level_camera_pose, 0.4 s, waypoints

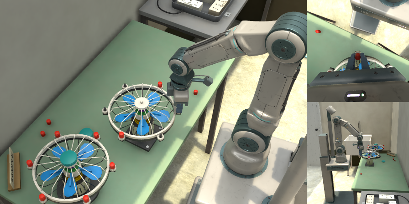R 88 1029 824, 0 100 0, 0 0 -100, 16. Base. Camera 1199, 0 77 64, 100 0 0
R522757456500600500500500400016 B500500500

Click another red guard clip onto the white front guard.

R522757456500600500500500400030
